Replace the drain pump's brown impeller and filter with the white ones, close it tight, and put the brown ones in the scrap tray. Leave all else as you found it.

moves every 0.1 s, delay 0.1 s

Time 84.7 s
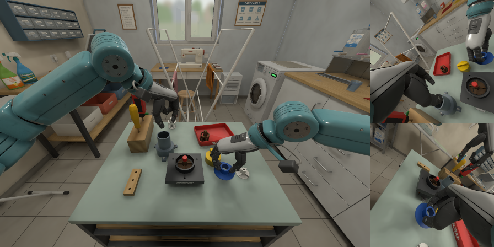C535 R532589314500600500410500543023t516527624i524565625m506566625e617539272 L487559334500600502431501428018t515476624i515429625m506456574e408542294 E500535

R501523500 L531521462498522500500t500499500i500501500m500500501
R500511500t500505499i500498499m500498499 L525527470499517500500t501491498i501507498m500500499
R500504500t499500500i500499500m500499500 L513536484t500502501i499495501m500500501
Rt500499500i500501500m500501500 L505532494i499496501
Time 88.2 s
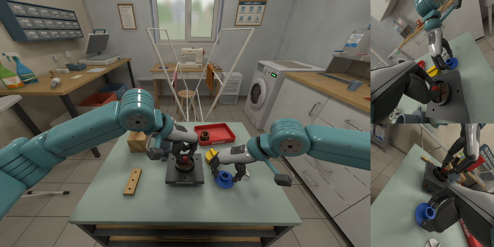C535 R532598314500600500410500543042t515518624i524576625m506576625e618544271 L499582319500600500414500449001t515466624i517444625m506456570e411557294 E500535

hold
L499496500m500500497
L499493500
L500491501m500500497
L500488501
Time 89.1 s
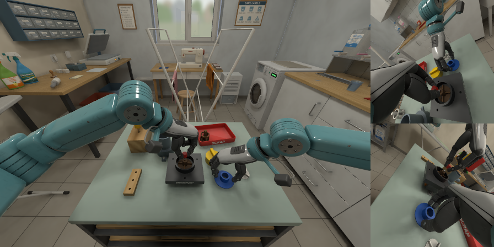C535 R533598314500600500410500543042t515518624i524576625m506576625e618544271 L499577319500600500414500449001t514465624i517443625m506455564e412554294 E500535

hold
hold
hold
R500484500t500505500i500495500m500495500 L489496503500501500500t505472488i505525488m500500499
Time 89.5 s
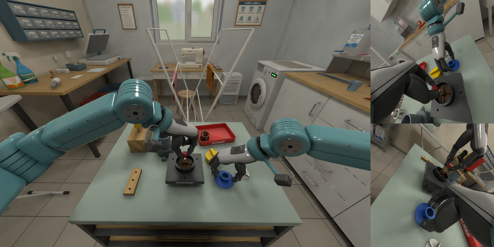C535 R533598314500600500410500543042t515518624i524576625m506576625e618544271 L499577319500600500414500449001t515465624i517443625m506455563e412554295 E500535

R498468500e500484500 L477495506500502500500t505476490i504522490
R485462502t500505500i500495500m500495500 L465505509500503500500t504478492i504519492
R470464504t499500500i499500500m500499500 L458519511500504500500t502480493i503518493
R458471506t500504499i500498499m500498499 L454526513500504500500t501482493i501517493e465511476
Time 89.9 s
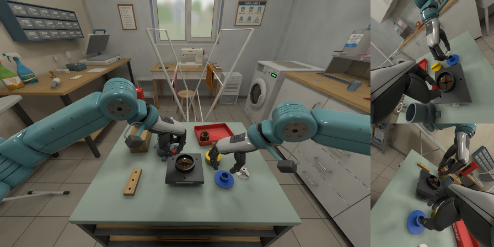C535 R528585315500600500410500543032t515523624i524570625m506571625e616539273 L488578323500600500412500453001t516465624i522443626m506455563e405555292 E500535

R452477507t500501500i500498500m500498500 L454527513500503500500t503484494
R450480507t500503500i500499500 L454526512500503500500t504484495i502516494
R451484506t501507499i500497500m500496499e459485525 L457525512500504500500t503485495i503515494
R462499505t500501500i500499500m500499500 L473516507
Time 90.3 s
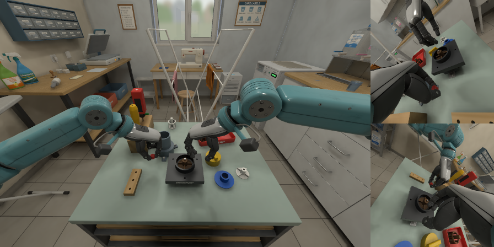C535 R508575318501600499410501543028t515525624i524569625m506569625e601532286 L469589328500600500410500457002t517465624i516442625m506455562e391560281 E500535

R476514503t500503500i500498500m500498500 Lt501485495
R489514502t499497501i500501501m500501501
hold
hold
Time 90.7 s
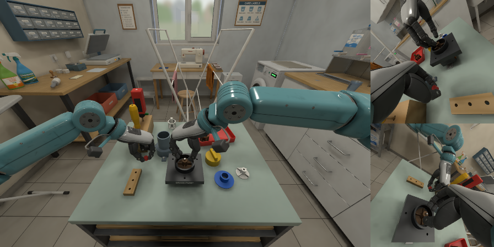C535 R499579319500600499410501543025t515527624i524568626m506567625e591532291 L464592329500600500409500459002t517465624i517442625m506455562e387561277 E500535

hold
Rt500499500
hold
hold
R500510500
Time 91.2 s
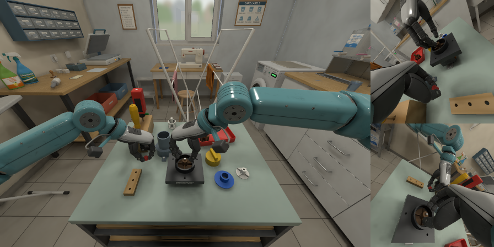C535 R499579319500600500410500543028t515525624i524569626m506568625e591532292 L464592329500600500409500459002t517465624i517442625m506455562e388561278 E500535

R500518500t500503500i500495500m500497500
R500514500t500505500i500493500m500495500 L500500501
Rt500505500i500493499m500495500
Rt500505500i500493499m500495500
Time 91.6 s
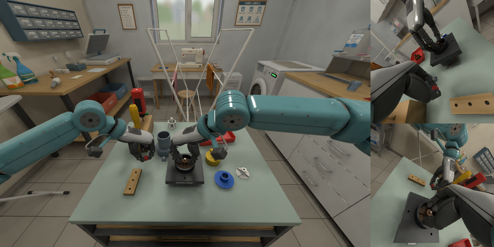C535 R499584319500600499410500543022t515528624i524565626m506565625e591535292 L464592329500600500409500459002t517465624i517442625m506455562e388561278 E500535

Rt500504500i500494500m500495500
Rt500504500m500495500
Rt500505500i500495500m500495500
Rt500500499i500493500m500499500
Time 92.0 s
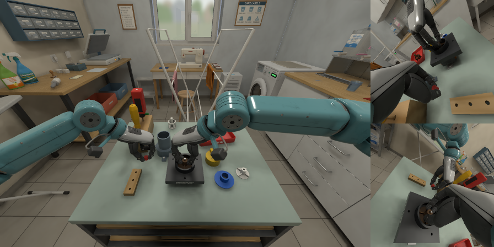C535 R499584319500600500410500543011t515532625i524558626m506560626e591535292 L464592329500600500409500459002t517465624i517442625m506455562e388561278 E500535

Rt500504499i499497499m500498499
Rt501510497i499496498m500496498
Rt501514496i498497497m500495497
Rt501510497i499497498
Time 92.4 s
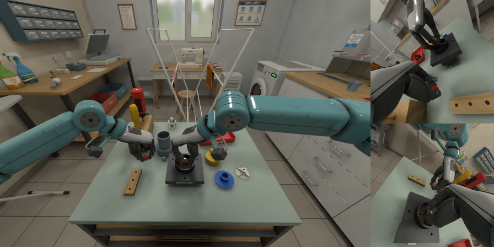C535 R499584319500600500410500543009t515533624i524555626m507558626e591535292 L464592329500600500409500459002t517465624i517442625m506455562e388561278 E500535

Ri499496498
Lt500486495
hold
hold
